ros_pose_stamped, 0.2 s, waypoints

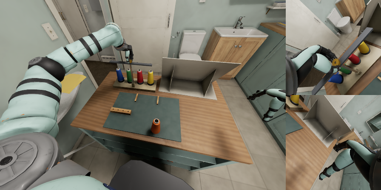R 488 -291 233, 0 0 -100, 99 15 0, 81, tips 13 -10 103, 18 89 104, 3 90 105. L 641 331 252, -1 1 -100, -100 -4 1, 18, tips 14 -24 104, 20 -56 105, 5 -54 105. Base. Camera 142 31 558, 61 27 -74, 36 -93 -5
right_pose: {position: {x: 0.4875, y: -0.2910, z: 0.2332}, orientation: {x: 0.650, y: 0.760, z: 0.001, w: 0.001}}
right_gripper: {position: 0.0806}
right_thumb: {thumb_x: 0.0127, thumb_y: -0.0104, thumb_z: 0.1033}
right_index: {index_x: 0.0178, index_y: 0.0890, index_z: 0.1043}
right_middle: {middle_x: 0.0034, middle_y: 0.0896, middle_z: 0.1053}
left_pose: {position: {x: 0.6413, y: 0.3309, z: 0.2525}, orientation: {x: -0.722, y: 0.692, z: 0.006, w: 0.000}}
left_gripper: {position: 0.0180}
left_thumb: {thumb_x: 0.0136, thumb_y: -0.0244, thumb_z: 0.1039}
left_index: {index_x: 0.0195, index_y: -0.0561, index_z: 0.1050}
left_middle: {middle_x: 0.0050, middle_y: -0.0539, middle_z: 0.1049}
base: {forward: 0.0000, left: 0.0000, turn_left: 0.000}

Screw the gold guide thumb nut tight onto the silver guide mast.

right_pose: {position: {x: 0.4875, y: -0.2912, z: 0.2331}, orientation: {x: 0.650, y: 0.760, z: 0.001, w: 0.001}}
right_thumb: {thumb_x: 0.0126, thumb_y: -0.0103, thumb_z: 0.1033}
left_pose: {position: {x: 0.6421, y: 0.3311, z: 0.2528}, orientation: {x: -0.548, y: 0.836, z: 0.002, w: -0.001}}
left_gripper: {position: 0.0032}
left_thumb: {thumb_x: 0.0136, thumb_y: -0.0336, thumb_z: 0.1011}
left_index: {index_x: 0.0189, index_y: -0.0511, index_z: 0.1038}
left_middle: {middle_x: 0.0050, middle_y: -0.0497, middle_z: 0.1032}
base: {forward: 0.0001, left: 0.0000, turn_left: 0.000}
